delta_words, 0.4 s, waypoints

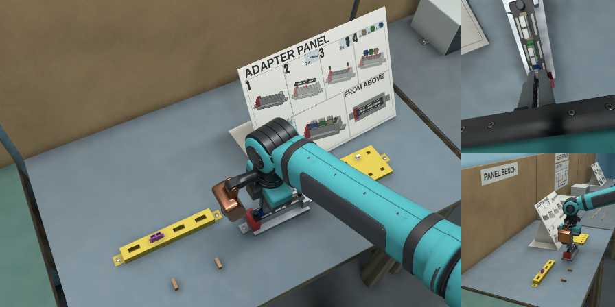R 77 893 485, 0 100 0, 45 0 -89, 5. Camera 965, 0 82 57, 100 0 0

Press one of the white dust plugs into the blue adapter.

R down 1 near 1 tipaway 0 close 5
